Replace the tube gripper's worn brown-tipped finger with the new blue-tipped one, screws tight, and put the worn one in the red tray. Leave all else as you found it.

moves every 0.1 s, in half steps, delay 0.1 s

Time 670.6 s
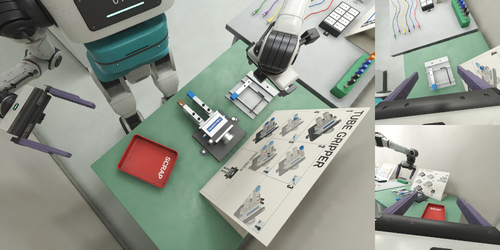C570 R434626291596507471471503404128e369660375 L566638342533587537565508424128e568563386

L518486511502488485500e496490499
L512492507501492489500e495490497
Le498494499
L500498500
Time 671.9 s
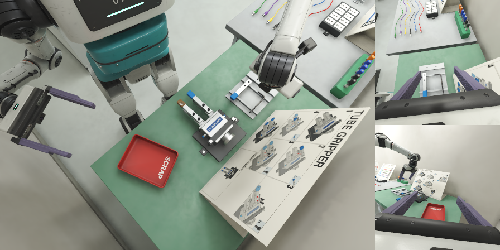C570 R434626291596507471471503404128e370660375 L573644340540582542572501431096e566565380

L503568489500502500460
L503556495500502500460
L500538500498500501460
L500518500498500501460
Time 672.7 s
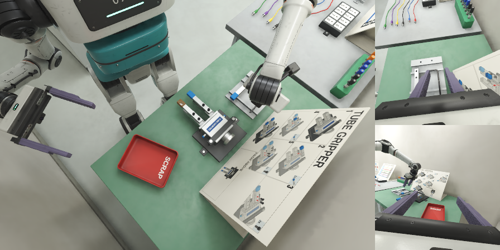C570 R434626291596507472471503404128e369660375 L574661338540582541572500431048e566573375

hold
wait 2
R505500503498498501500
R511500507493492504500
R519502513487486506500e501510475
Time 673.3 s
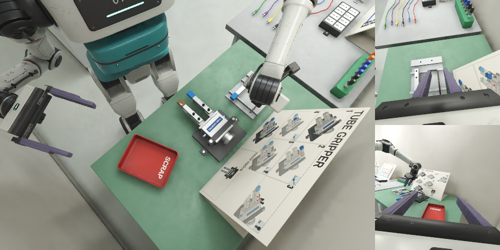C570 R434626291596507473473501404128e370660375 L574661338540582541572500431040e566573375

R526504517481482508500e507514467
R532506522476476510500e506514458
R536508529469470514500e503512449
R538510534463466516500e505512440
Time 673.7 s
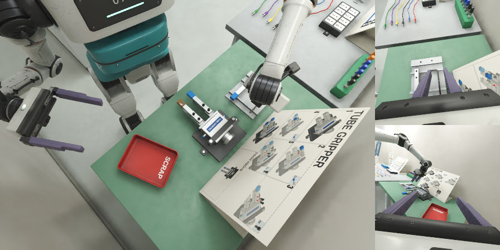C570 R440627296599510487489484402128e370662368 L574661338540582541572500431040e566573375

R536514537457460517500e504512432
R533520538451456519500e505508421
R527524540448452520500e507504414
R523522533453452518500e512502410
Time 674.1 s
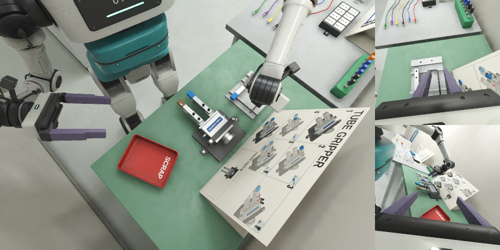C570 R448631304596524512523452415128e371665353 L574661338540582541572500431040e566573375

R531508518481462512500e526500413
R547484504520478504500e544500419
R564466497549488504500e559498426
R573456499559488509500e567492425
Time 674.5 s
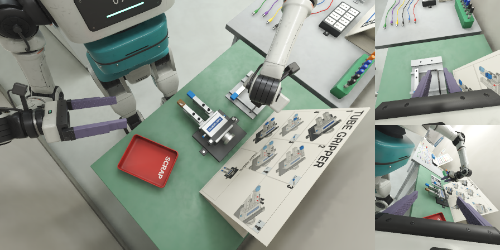C570 R457630307589530535546452425128e377665334 L574661338540582541572500431040e566573375

R576454502559486515500e569484425
R578454508560486524500e569476425
R579454513556486533500e570468426
R579456520552486541500e570460428
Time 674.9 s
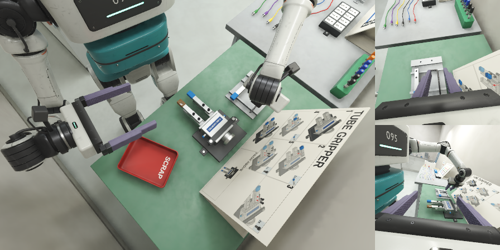C570 R474621308579522557559497419128e392661317 L574661338540582541572500431040e566573375

R577460525548488548500
R574464530542490554500
R570470531535494558500e561438440
R566478530530500564500e554432444
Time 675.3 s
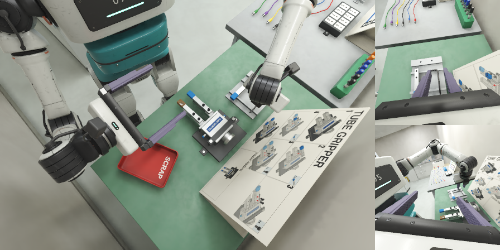C570 R490613314563529572558546432128e408650301 L574661338540582541572500431040e566573375

R561486527525506568500e550428451
R557492522519510568500e547424456
R551498518512516565500e543422462
R546502513507522565500e539422469
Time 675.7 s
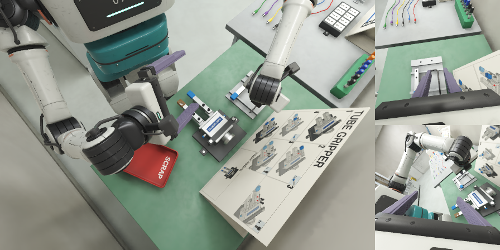C570 R503611320546545576522578441128e420634289 L574661338540582541572500431040e566573375

R541504504504526561500e532422474
R537508497501530558500e527424479
R531508491497532553500e523430485
R527508485496534547500e520436490
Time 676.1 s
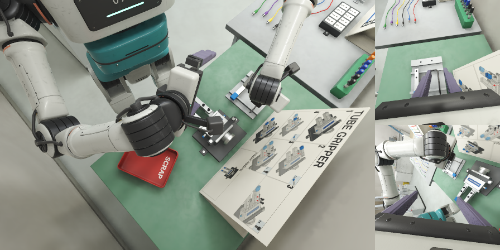C570 R512612320535563569473578443128e428617283 L574661338540582541572500431040e566573375

R524508482496534541500e517440493
R519506480494532535500e511444495
R514504477492530530500e510452497
R512502478494526523500e508458498
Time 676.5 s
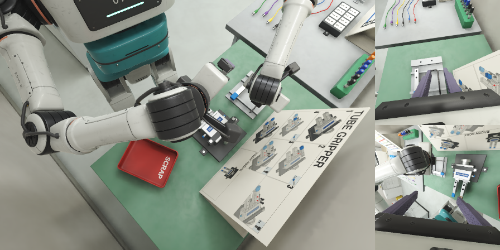C570 R517614315529577557435560453128e433600282 L574661338540582541572500431040e566573375

R509500481495522518500e504466499
R505500484496518514500e502474499
R503500491497512509500
R503500495497506505500
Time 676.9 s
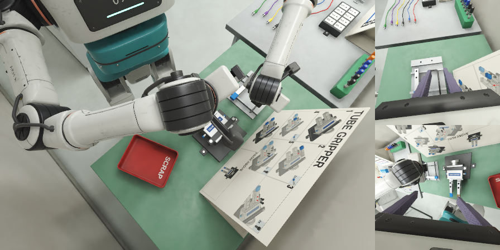C570 R518614312528581551423551461128e433595282 L574661338540582541572500431040e566573375

R501500498
hold
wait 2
L499504498500500500484
L497526497
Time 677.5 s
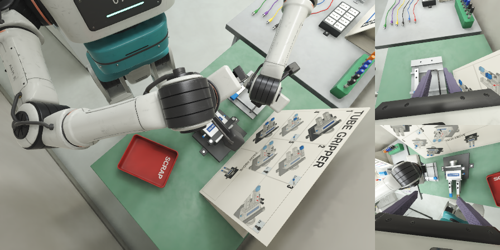C570 R518614312527582550422550462128e434594282 L574661338540582541572500431040e566573375

L495548497500502500500
L498548501
L501538504
L506526506500500500500
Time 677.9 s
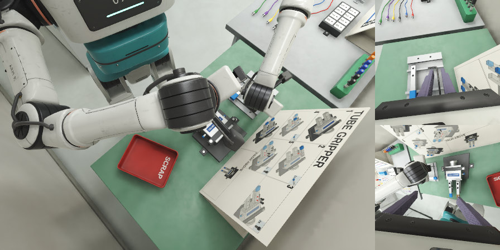C570 R518614312527582550422550462128e434594282 L573670338540582541571500430024e566577373

L507518508
L504510505
L502504501
hold
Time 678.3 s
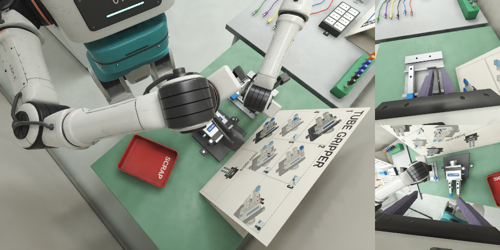C570 R518614312527582550422550462128e434594282 L575673339540582541571500430024e566580373

hold
L500500500500500500476
hold
hold
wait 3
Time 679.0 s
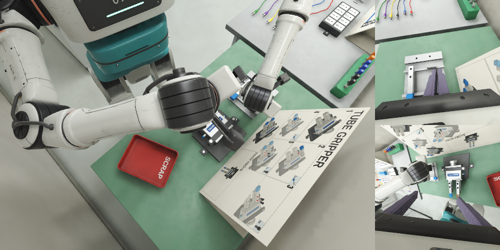C570 R518614312527582550422550462128e434594282 L575673339540582541571500430005e566580373

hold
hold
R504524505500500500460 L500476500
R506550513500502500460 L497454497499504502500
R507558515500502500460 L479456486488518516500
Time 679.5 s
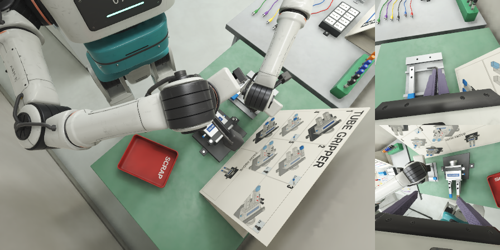C570 R519619313528582550422550462116e433597282 L574668338540582540570500429005e567577375

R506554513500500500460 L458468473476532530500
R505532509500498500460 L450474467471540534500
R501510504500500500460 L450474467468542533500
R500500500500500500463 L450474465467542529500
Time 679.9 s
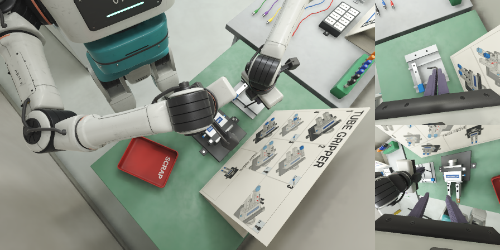C570 R520626315527582550422550462044e433601282 L566663333529594516551499414005e571573386

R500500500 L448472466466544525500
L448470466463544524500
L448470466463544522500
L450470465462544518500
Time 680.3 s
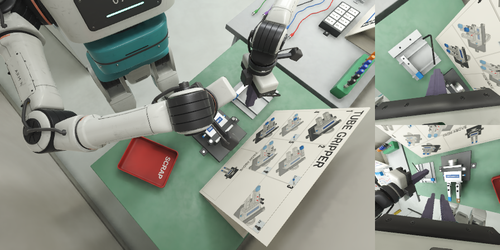C570 R520626315527582550422550462018e433601282 L554656325510598482522480404000e576575403

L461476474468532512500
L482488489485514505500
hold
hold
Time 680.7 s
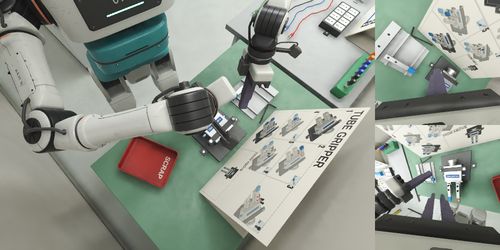C570 R520626315527582550422550462018e433601282 L548652321499593464505464407000e577579414

hold
L500500500500500500500
L514506504500506494516
L548524513503518474500
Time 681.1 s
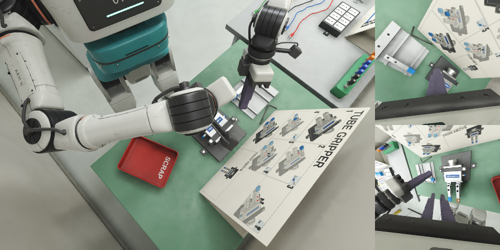C570 R520626315527582550422549462018e433601282 L548652321499593464505464407000e577579414

L576538523505526461500
L586540528506530456500
L588538527509532455500e501510516
L588534527513532454500e500502513
